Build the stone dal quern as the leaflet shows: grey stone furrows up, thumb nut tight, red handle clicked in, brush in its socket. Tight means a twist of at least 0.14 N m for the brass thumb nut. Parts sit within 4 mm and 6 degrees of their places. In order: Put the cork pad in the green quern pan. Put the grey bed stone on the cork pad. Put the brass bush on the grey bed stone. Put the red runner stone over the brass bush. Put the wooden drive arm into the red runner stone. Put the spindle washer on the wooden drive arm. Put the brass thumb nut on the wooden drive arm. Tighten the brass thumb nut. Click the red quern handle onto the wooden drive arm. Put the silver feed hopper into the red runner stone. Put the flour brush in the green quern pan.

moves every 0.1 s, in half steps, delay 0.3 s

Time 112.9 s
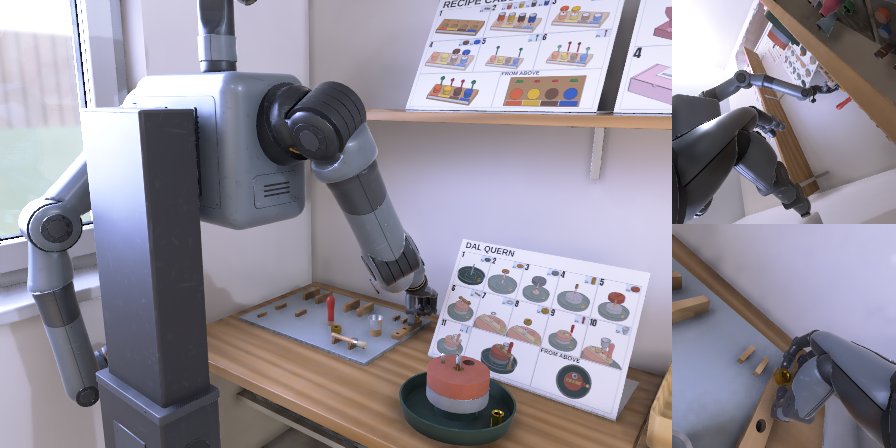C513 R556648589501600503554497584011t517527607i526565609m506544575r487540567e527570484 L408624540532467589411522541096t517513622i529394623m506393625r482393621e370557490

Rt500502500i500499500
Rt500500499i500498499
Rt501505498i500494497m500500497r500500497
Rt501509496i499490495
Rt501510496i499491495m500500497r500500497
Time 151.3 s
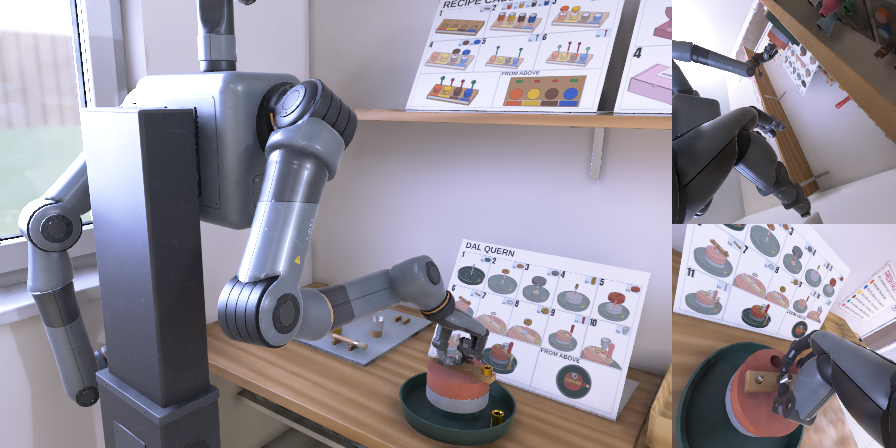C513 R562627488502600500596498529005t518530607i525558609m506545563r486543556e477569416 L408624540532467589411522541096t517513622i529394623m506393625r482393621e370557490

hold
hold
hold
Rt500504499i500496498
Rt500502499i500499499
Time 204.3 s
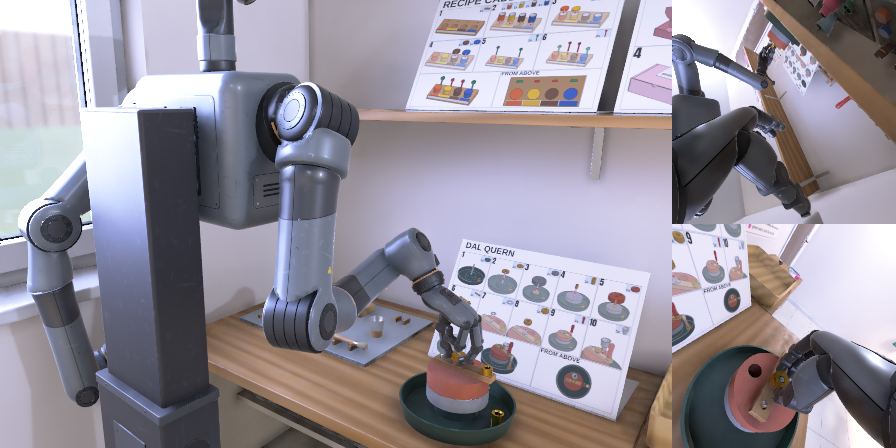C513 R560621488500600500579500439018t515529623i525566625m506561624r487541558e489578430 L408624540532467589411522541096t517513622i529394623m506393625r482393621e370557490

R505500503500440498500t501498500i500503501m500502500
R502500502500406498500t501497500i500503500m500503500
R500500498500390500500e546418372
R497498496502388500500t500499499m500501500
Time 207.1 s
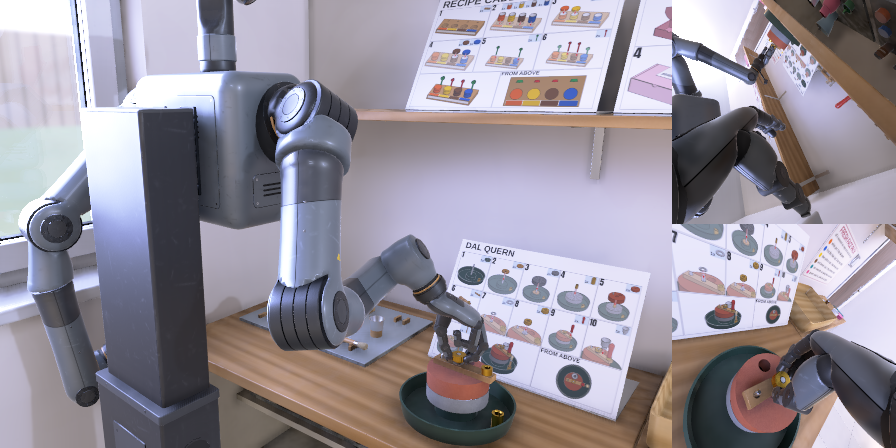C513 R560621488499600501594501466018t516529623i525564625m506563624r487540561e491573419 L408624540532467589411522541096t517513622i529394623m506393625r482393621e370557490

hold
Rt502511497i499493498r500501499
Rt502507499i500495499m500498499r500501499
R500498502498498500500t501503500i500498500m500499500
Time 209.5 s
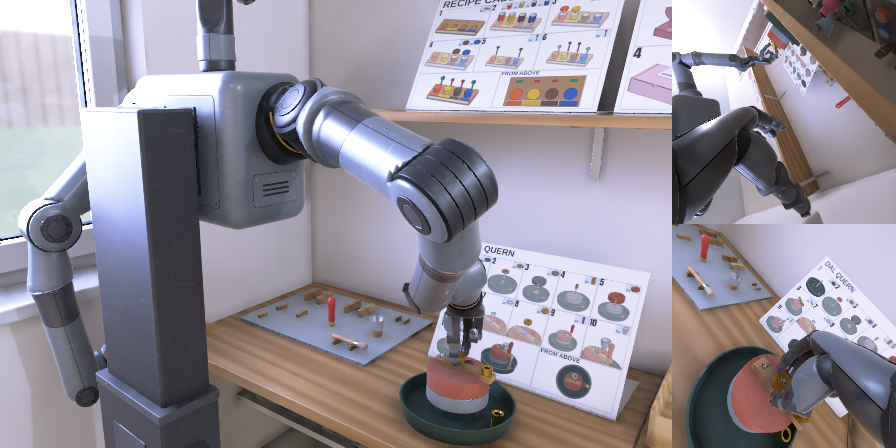C513 R560621487500600500539500592029t517524623i526569625m506569624r487540566e532525392 L408624540532467589411522541096t517513622i529394623m506393625r482393621e370557490

R498502498500528500500t500503501m500501500
R498502498500558500500t501503500i500496499m500498499e415584488
R500500498500588500500t501508498i499492499m500495498r500501498
R500498500500606500500t501513496i499490498m500492497r500500497e373634533
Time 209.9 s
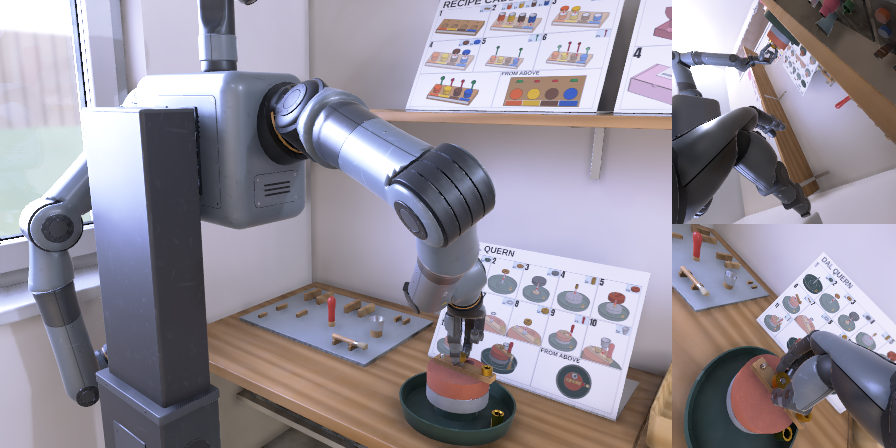C513 R560621488499600500548501588023t517527623i525567625m506566625r487540566e528529391 L408624540532467589411522541096t517513622i529394623m506393625r482393621e370557490

R500500502498612498500r500500497
R502500502498614498500t501512496i499488497m500492497r500500497
R504500499498614500500i499489497m500492498r500500497e432604611
R502500500498612500500t501514496m500493498r500500497
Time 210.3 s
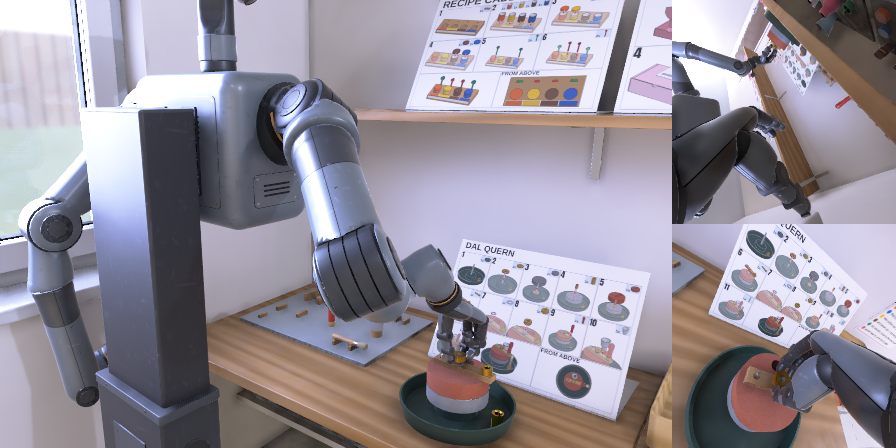C513 R560621488499600500594501533019t517530623i525566625m506565624r487540564e503556398 L408624540532467589411522541096t517513622i529394623m506393625r482393621e370557489

R502500500498610500500m500495498r500500497e473572629
R500498500498578500500e497544591
R498498500496532501500i499492498r500501498
R500500498498506500500t503514496i499492498r500501498
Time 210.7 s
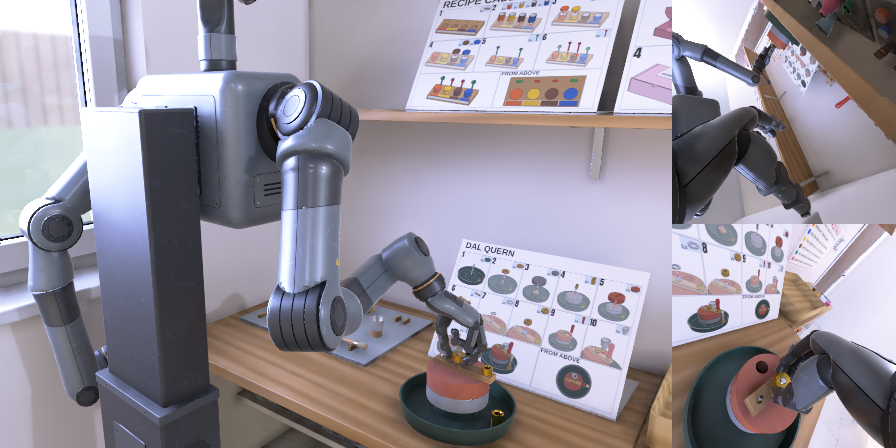C513 R561621488499600501587501451018t516528623i525563625m506563624r487540560e491575424 L408624540532467589411522541096t517513622i529394623m506393625r482393621e370557490

R500498498t503510498i500494499m500496499
Rt502510498r500501499
Rt500505499i500497499m500498499
R498498498500498500500t499500500i500500499m500500499r500500501
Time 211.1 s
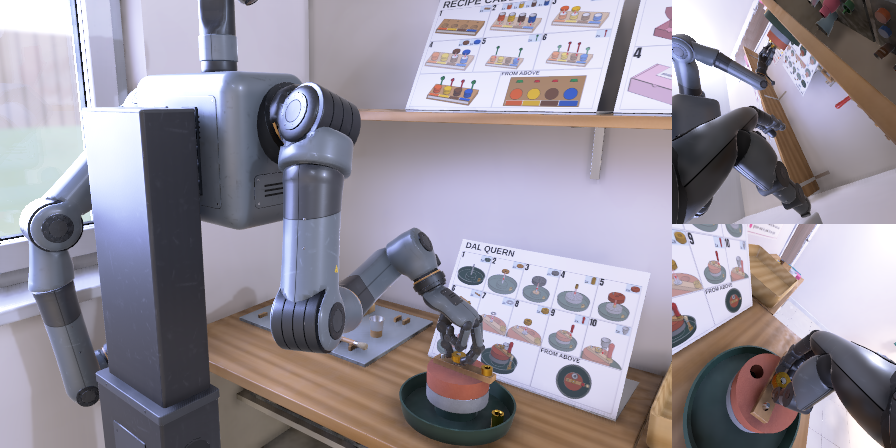C513 R561621488499600500579501439019t517529623i525564625m506563624r487541557e492577429 L408624540532467589411522541096t517513622i529394623m506393625r482393621e370557490

R498498498500488498500t499499500i500501500m500501500r500499501
R498498498500474498500t499498500i500501500m500502500
R500500498500444500500t499498500i500502500m500503500e518466429
R500500498500410500500t500497500i500503500m500504500
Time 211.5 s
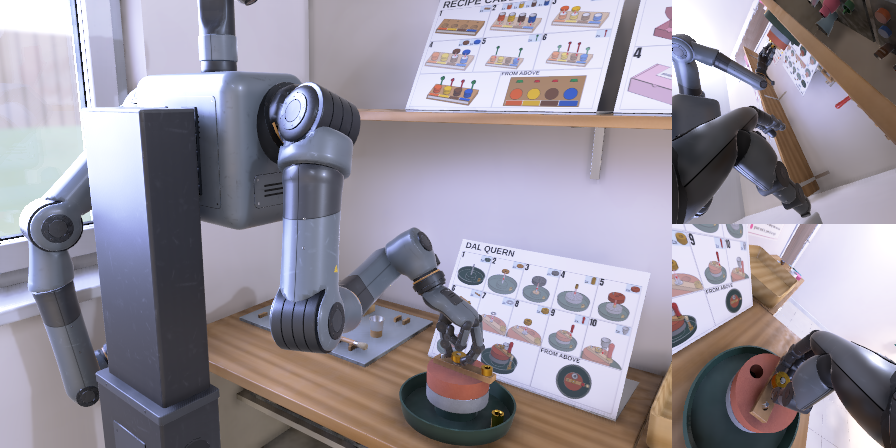C513 R561621488500600500581500442021t516527624i525566625m506564624r487541558e492577427 L408624540532467589411522541096t517513622i529394623m506393625r482393621e370557490

R500500498500392500500e546414376
R498500498502388502500t500499500i500502500r500500503
R498498498502386502500m500501500r500499505e578382399
R498498500502388500500t501500500r500499506
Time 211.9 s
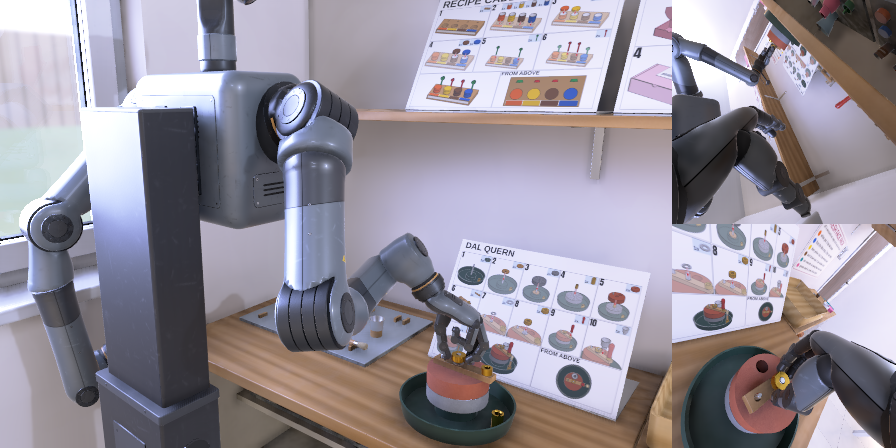C513 R560621488500600499600500497028t516524624i525569625m506568624r487541558e498565407 L408624540532467589411522541096t517513622i529394623m506393625r482393621e370557490

R498498500502388500500e619360456
R498498500502392502500
R502498500502420502500
R502498500502464502500
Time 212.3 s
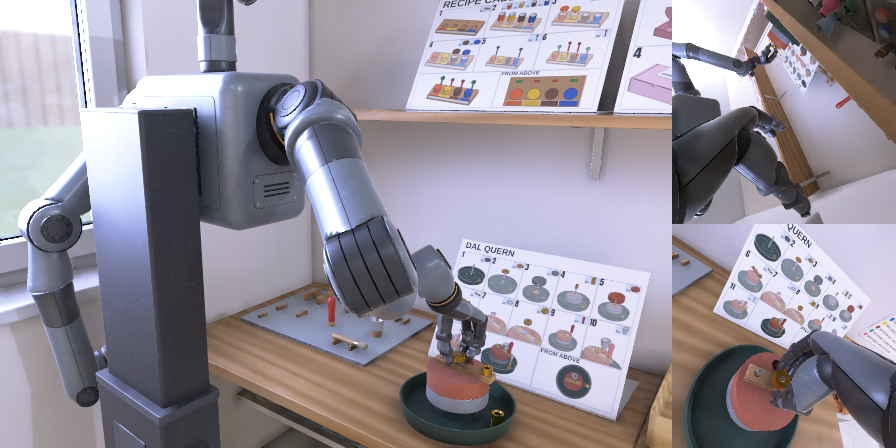C513 R559621487501600499569500573029t517524624i526570625m506569624r487540564e519538391 L408624540532467589411522541096t517513622i529394623m506393625r482393621e370557490

hold
R498498500r500500501
R500498500t500501500i500498500r500500502
Rt500505500i499494500m500495500
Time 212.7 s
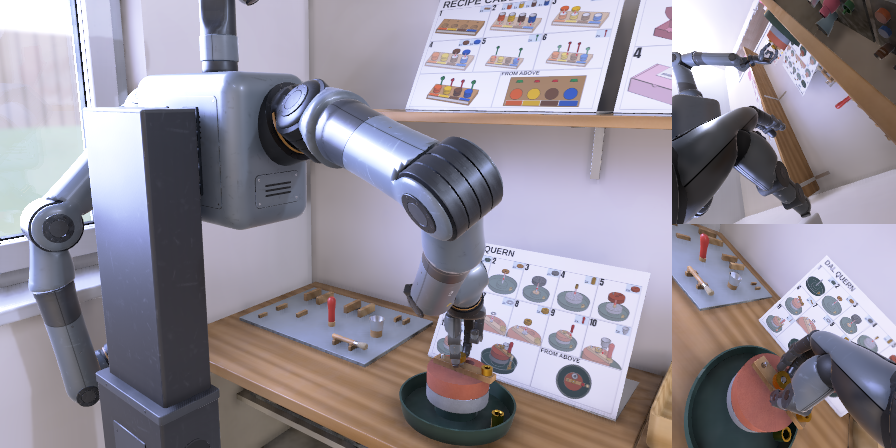C513 R560621487500600500538500592029t517524624i526570625m506570624r487540564e533524393 L408624540532467589411522541096t517513622i529394623m506393625r482393621e370557490

R504500501500502500500i499494500
R502500502500512500500t500505500i500498500m500501500
R500500500500524500500t500502500i500500499m500502500
R500500498500550500500t500506498i500495498m500497499
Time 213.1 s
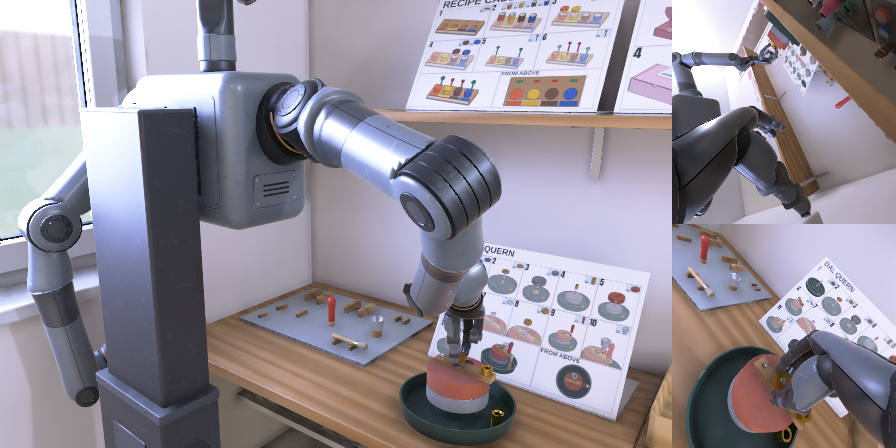C513 R560621488500600500539500592023t517528624i525566625m506567625r487540566e533524393 L408624540532467589411522541096t517513622i529394623m506393625r482393621e370557490

R500500500500582500500t501511497i499491498m500492498r500500497e393612498
R500500500498604500500t502514495i499489497m500491497
R502500500498610500500t502513496i499489497r500500497e387632557
R502500500498612498500m500494498r500500497
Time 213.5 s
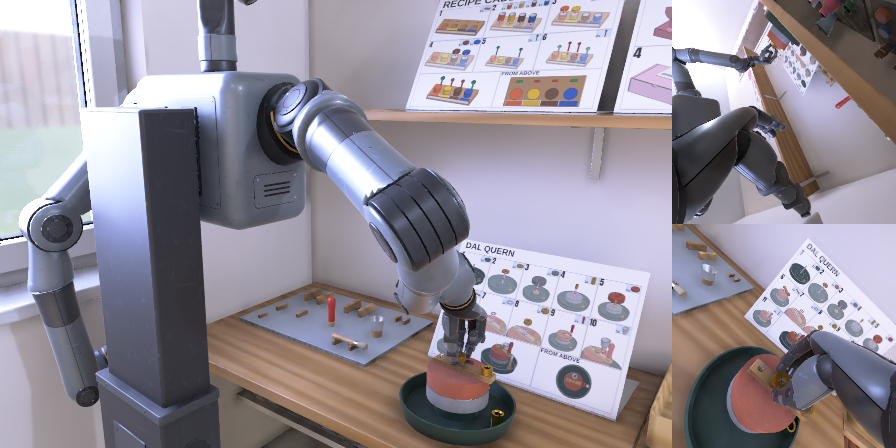C513 R560621488499600501570500571019t516530623i525566625m506566624r487540566e518539391 L408624540532467589411522541096t517513622i529394623m506393625r482393621e370557490

R502500500498612498500r500500497e429610606
R502500500500612500500t501514496m500496498r500500497
R502500500498612500500r500500497e463578633
R500500500498586500500
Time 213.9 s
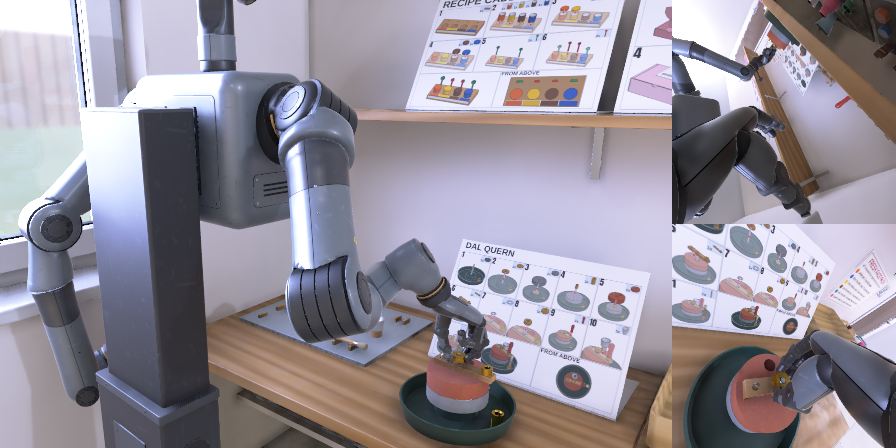C513 R560621488500600501600500494018t517529623i525564625m506564624r487540561e497566408 L408624540532467589411522541096t517513622i529394623m506393625r482393621e370557490

R500500500498542500500
Rt503512497i499492498m500496499r500501498
Rt503510497i499493498m500497499
Rt503510498i499494499r500501499
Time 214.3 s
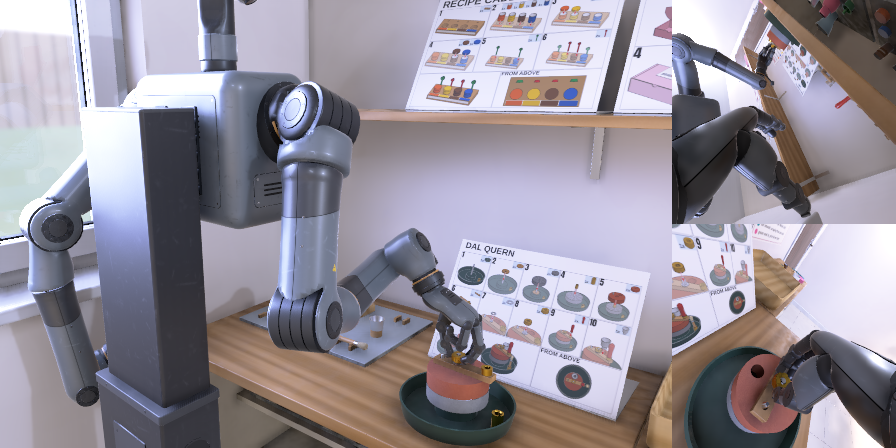C513 R561621489500600501579500438018t515529623i525564624m506565624r487540559e491577429 L408624540532467589411522541096t517513622i529394623m506393625r482393621e370557490

R500500498t501505499i500497499m500499500
R499500496498496502500t499500500i500499500m500501500r500499501
R497500496498488502500t499500500i500501500
R497500496500478500500t499499500i500501500m500502500
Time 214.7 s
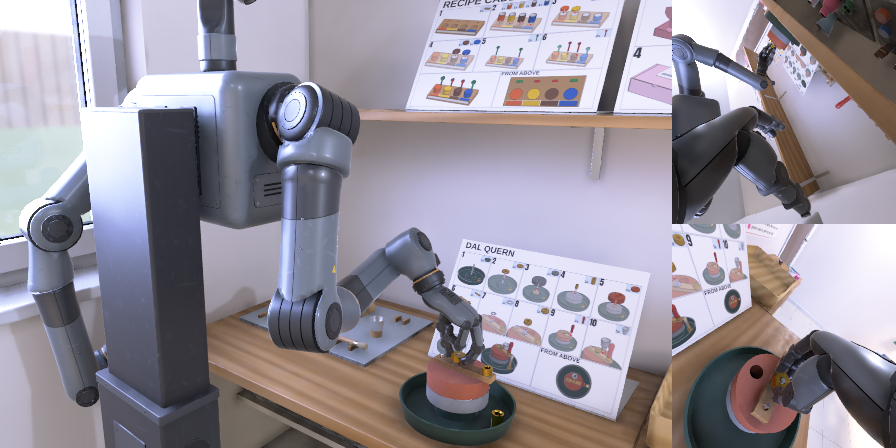C513 R561621489500600500578500438019t517529623i525564625m506564624r487541557e491577429 L408624540532467589411522541096t517513622i529394623m506393625r482393621e370557490

R499500496500452500500t499498500i500502500m500503500
R499500496500416500500i500502500e529446395
R500502498500394500500t500498500m500501500
R498502498502386502500e559400378
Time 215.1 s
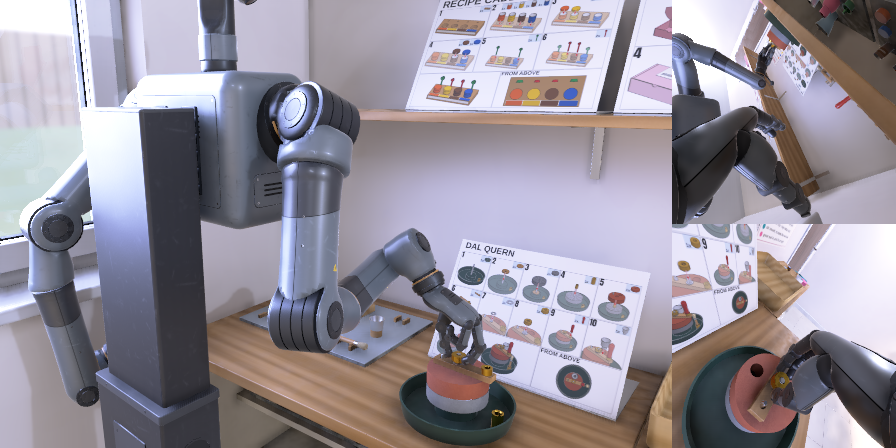C513 R560621488500600499589500455024t516526624i525567625m506567624r487540558e492575422 L408624540532467589411522541096t517513622i529394623m506393625r482393621e370557490

R498500498502384502500i500502500r500500503
R498498500502384502500m500501501r500500505e597370417
R496498503502388502500m500501500
R498498502502390502500e637352482
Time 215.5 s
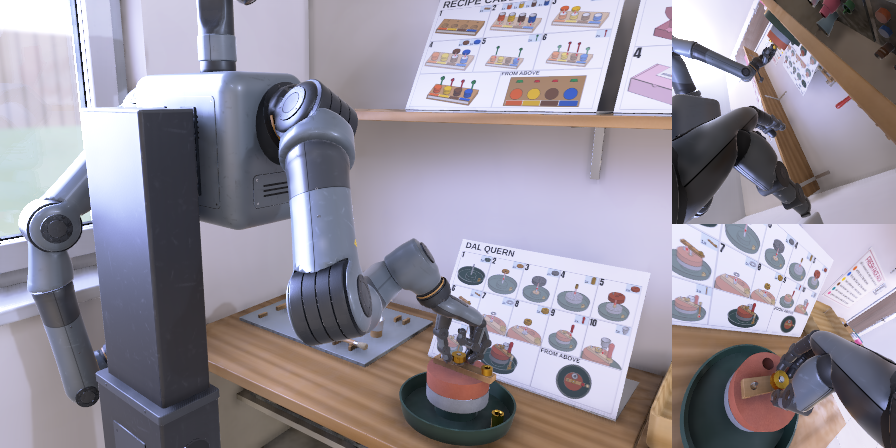C513 R560621487500600499594501534027t516525623i526569625m506568624r487540559e504555397 L408624540532467589411522541096t517513622i529394623m506393625r482393621e370557490

R498498500502412502500
R500496500502454502500
R500498500r500500501
Rt501500500r500500502
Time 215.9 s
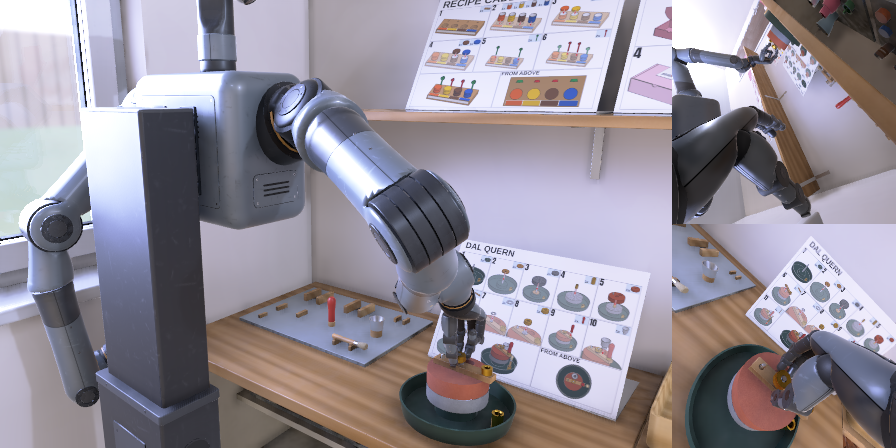C513 R560621487500600499544501590028t516525624i526570625m506569624r487540563e530527392 L408624540532467589411522541096t517513622i529394623m506393625r482393621e370557490

Rm500501501r500500503
hold
Rt500502500i500496499m500499500r500500502
Rt500505500i499493500m500495500
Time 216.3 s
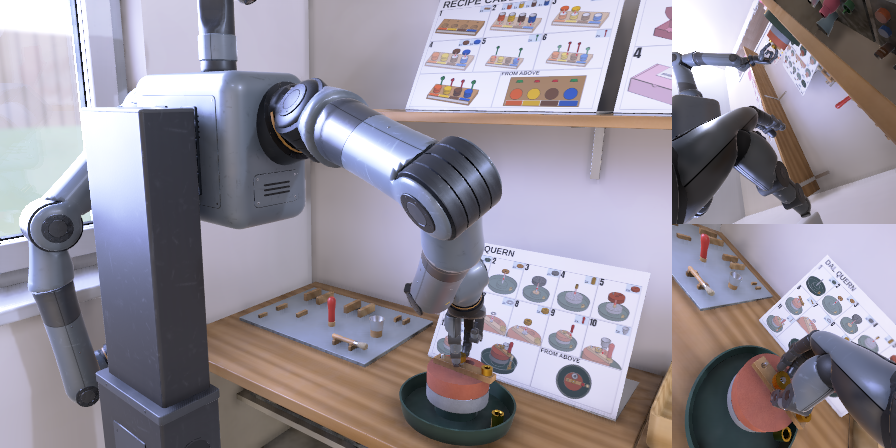C513 R560621487500600499538501592029t516524624i526570625m506569624r487540565e533524393 L408624540532467589411522541096t517513622i529394623m506393625r482393621e370557490

R500502500502502500500m500495500
R500502500502514500500t500504500i500501500m500495500
R500502498500530500500t500502499i500497499m500499499
R500502498498560500500t501508498i499494498m500497498r500500498
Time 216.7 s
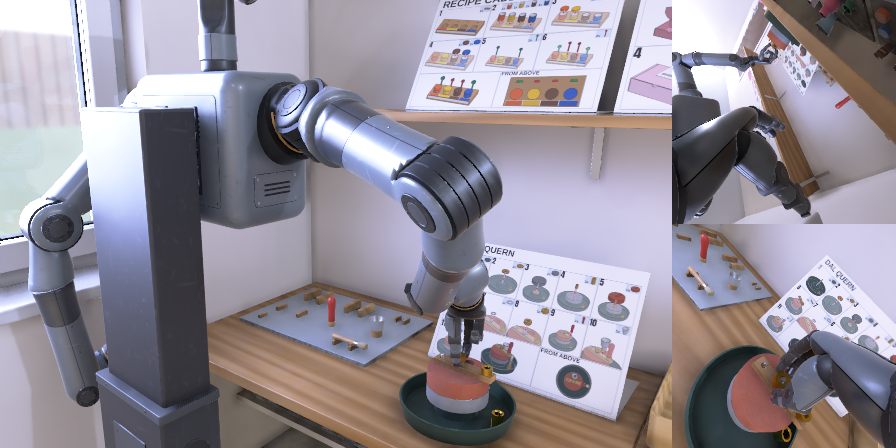C513 R560621488499600500539500592022t517528624i525566625m506566625r487540567e532525393 L408624540532467589411522541096t517513622i529394623m506393625r482393621e370557490

R500500500500590500500t502513496i499490497m500494497r500500497e378624506
R500500500500606498500t502514496i499489497m500493497r500500497
R502500500498612498500m500493498r500500497e389630569
R502500502498614500500m500494498r500500497
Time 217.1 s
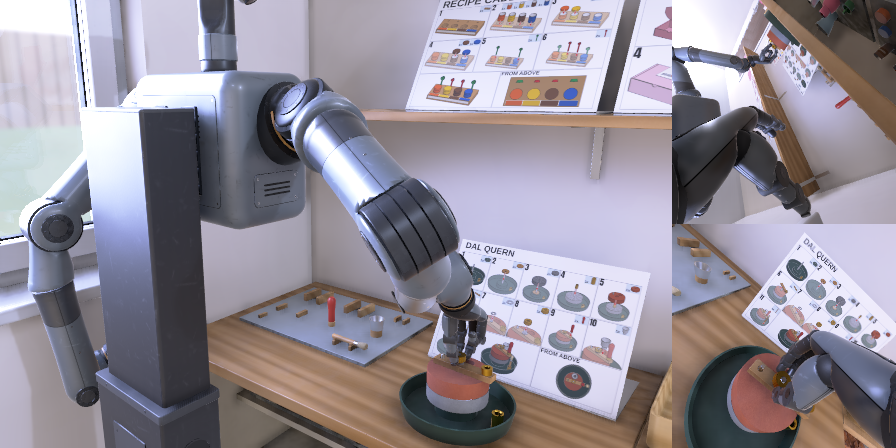C513 R560621488499600501574500567019t516530623i525566625m506565624r487540565e514542391 L408624540532467589411522541096t517513622i529394623m506393625r482393621e370557490

R504500501498612500500r500500497
R502500500498612500500r500500497e452586626
R502500500498610500500e478566627
R500500500498574500500i499492498m500496499r500501497
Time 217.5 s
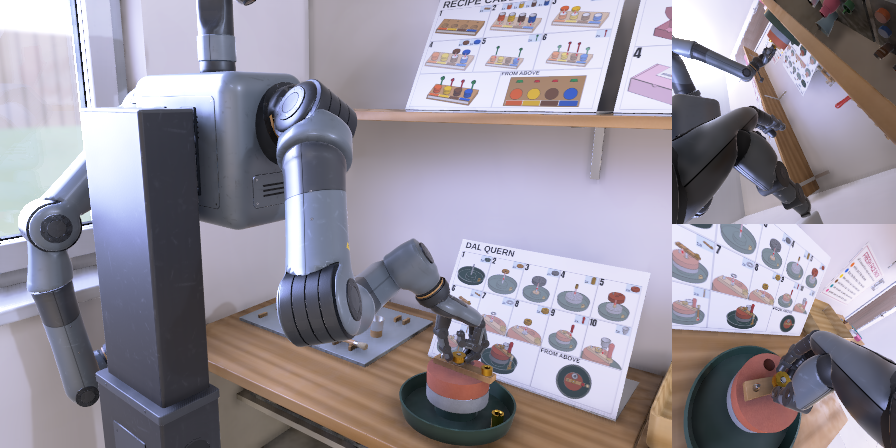C513 R560621488499600501599501489018t516529623i525564625m506564624r487540561e494568411 L408624540532467589411522541096t517513622i529394623m506393625r482393621e370557490

R500498500498528500500e505514532
hold
Rt502510498i499493498m500497499r500501499
Rt502508498i500495498m500498499
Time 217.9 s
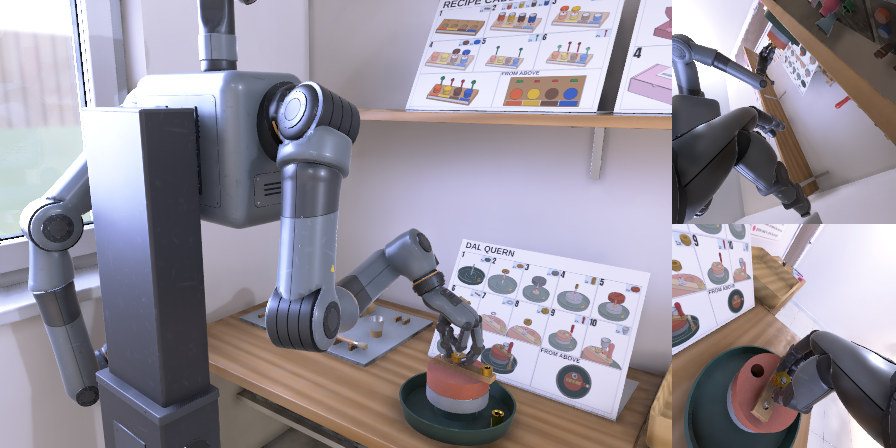C513 R561621489500600500579501439019t516529623i525565625m506564624r487541558e491577429 L408624540532467589411522541096t517513622i529394623m506393625r482393621e370557490

Rt501504499i500498499m500499499
R502500498498496500500t499500500i500501500m500501500r500499501
R499498496498486500500t500499500m500501500
R500498498500472500500t500499499i500502500m500502500
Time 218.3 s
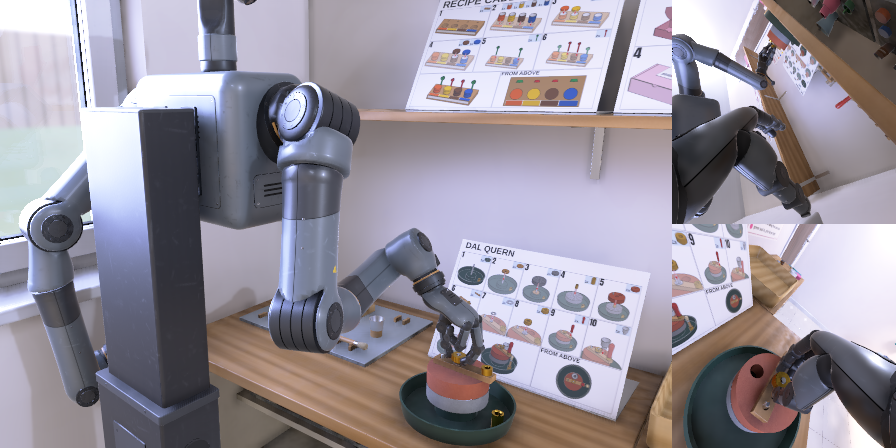C513 R561621489500600500579501439020t516529623i525565624m506564624r487542557e491577429 L408624540532467589411522541096t517513622i529394623m506393625r482393621e370557490

R502500498502442500500t500499499i500502500m500503500
R502500498502408500500t500498500i500503500m500503500e532438386
R497500496500392500500
R497500496500388500500t500499500e564394383
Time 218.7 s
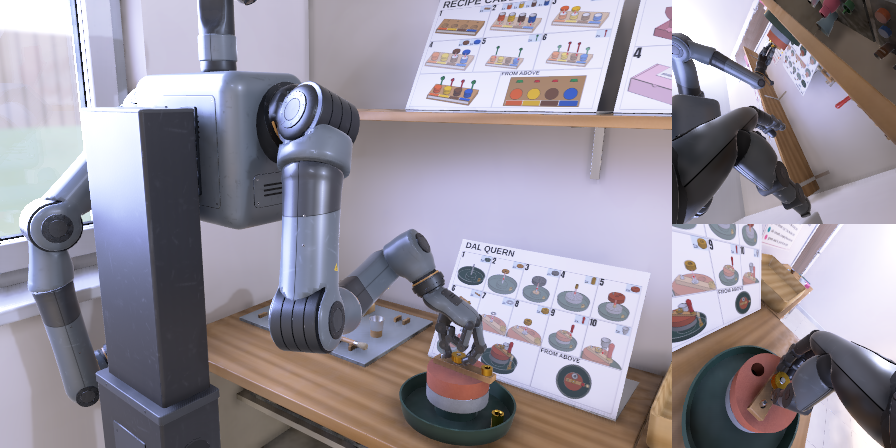C513 R561621488500600500592500460024t516526623i525567625m506567624r487541558e493574420 L408624540532467589411522541096t517513622i529394623m506393625r482393621e370557490

R498500498502386500500i500501500m500501500r500500502
R498500500502386502500r500499505e602368426
R498498502502388502500r500499505
R500498502502394502500r500500504e639356494
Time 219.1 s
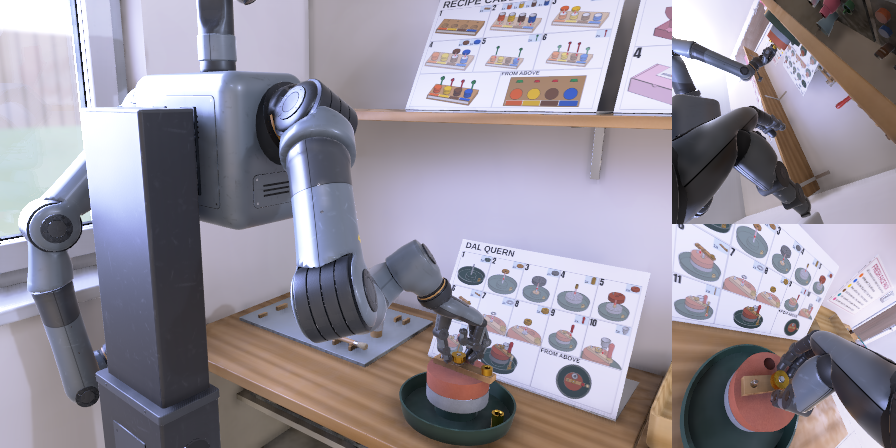C513 R560621487500600499591500540028t516524623i526570625m506569624r487541558e506553396 L408624540533467589411522541096t517513622i529394623m506393625r482393621e370557490

R502498500502426502500
R502496500502468502500t501500501r500500502
Rr500500502
R498498498500500500500r500500502
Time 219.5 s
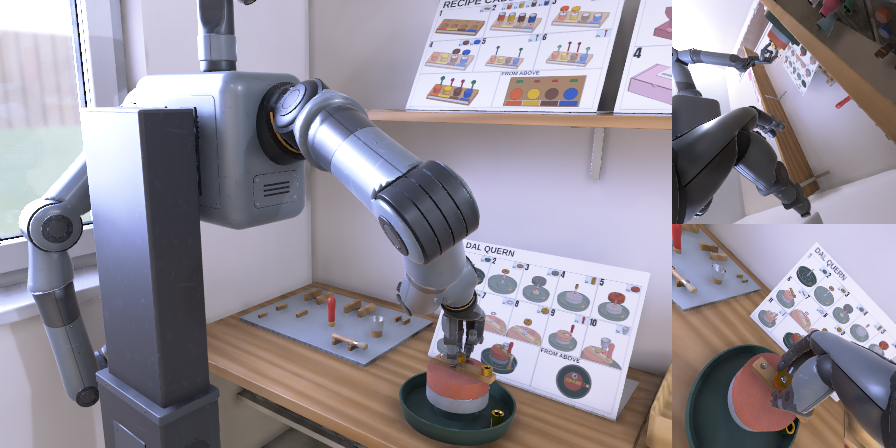C513 R560622487500600499541501591029t516524623i526570625m506569624r487540564e531526392 L408624540532467589411522541096t517513622i529394623m506393625r482393621e370557490

hold
Rt500502500i500498500r500500501
Rt500506500i499495500m500496501
R500500502500502500500i499495500
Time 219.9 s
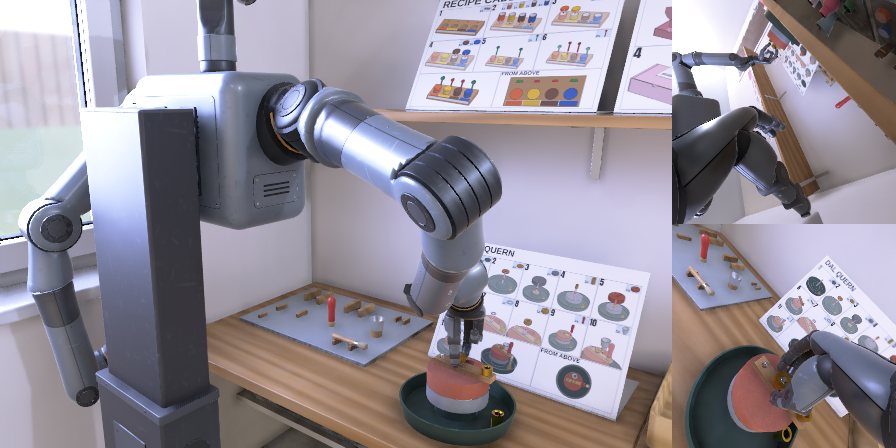C513 R560621487500600500538500592029t517524624i526570625m506569624r487540566e533524393 L408624540532467589411522541096t517513622i529394623m506393625r482393621e370557490

R498500502500512500500t500505500i500500499m500495500
R498500500500526500500t500501499i500498499m500499499
R500502500500554500500t501508498i500495499m500497498r500500499
R500502500500584500500t502513496i499492499m500494497r500500497e381618499
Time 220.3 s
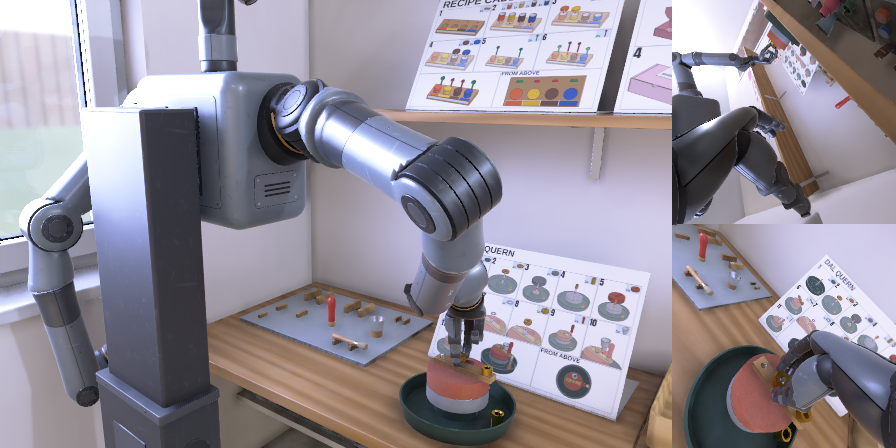C513 R560621488500600500542500591022t517528624i525567625m506566625r487540566e531526392 L408624540532467589411522541096t517513622i529394623m506393625r482393621e370557490

R500500500500604500500t502516495i499491498m500493497
R502500502500612498500m500493498r500500497e384632562
R502500502500614498500r500500497
R504500501498612500500r500500497
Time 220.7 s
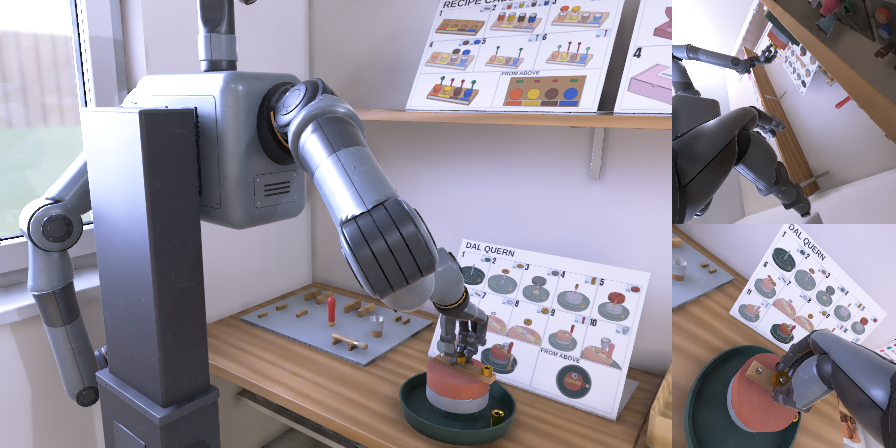C513 R560621488499600500584501554019t517531623i525567625m506565624r487540564e509548394 L408624540532467589411522541096t517513622i529394623m506393625r482393621e370557490

R504500501498612500500m500495498r500500497e452592624
R504500499498612500500
R502500500498582500500r500501497
R502500500498536500500
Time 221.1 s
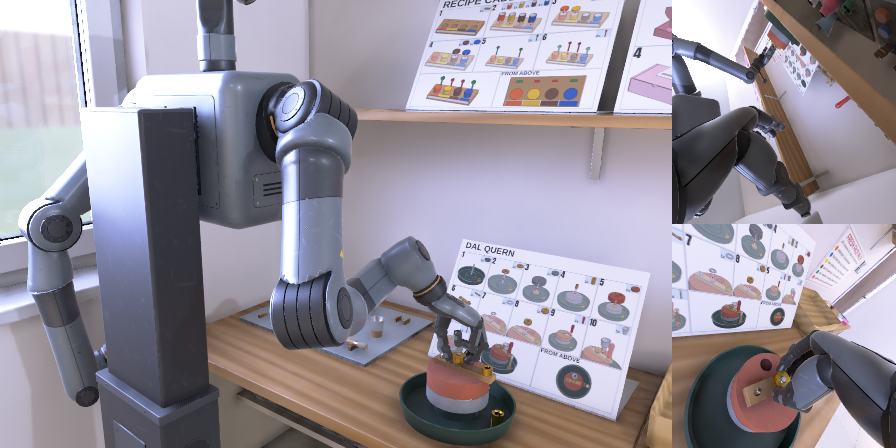C513 R560621488500600501596501472018t517530623i525565624m506564624r487540560e492571416 L408624540532467589411522541096t517513622i529394623m506393625r482393621e370557490

hold
Rr500501499
Ri499493498
Rt501507498i500497499m500498499
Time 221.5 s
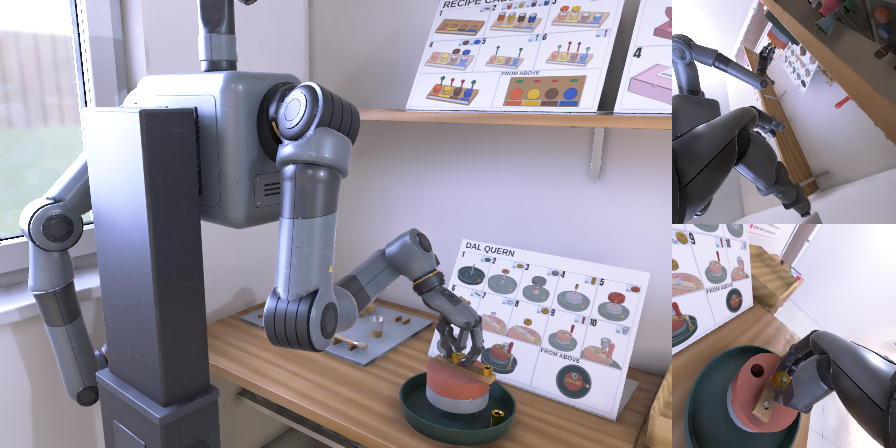C513 R560621489500600500579501439018t516530623i525565624m506564624r487541557e489578430 L408624540532467589411522541096t517513622i529394623m506393625r482393621e370557490

R504498497498498498500t499500500i500501500m500501500r500499501
R502498498498490498500t500499500
R502498498500476500500t500499500i500502500m500502500
R502500498500448502500t500499500i500502500m500503500e516472431
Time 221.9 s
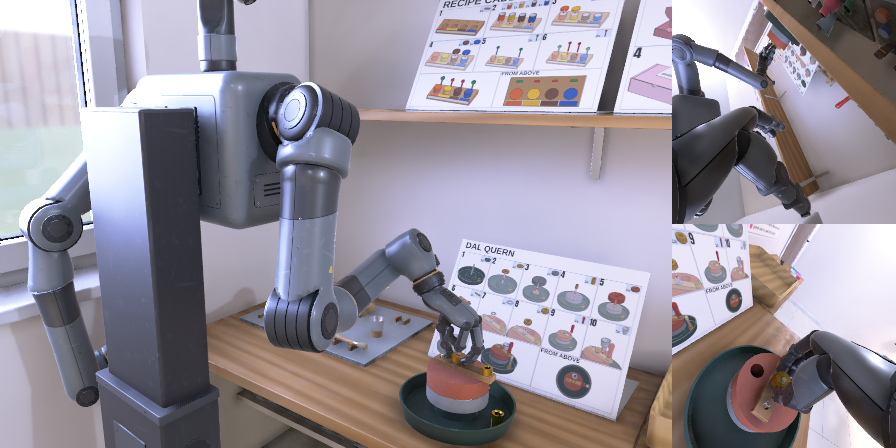C513 R561621488500600500579500439020t516528623i525566624m506565624r487542557e490578430 L408624540532467589411522541096t517513622i529394623m506393625r482393621e370557490

R502500498500414500500t500499500i500503500
R499500496500392500500i500502500e544420372
R497500496500386502500t500500499
R498500498502386502500e577386393
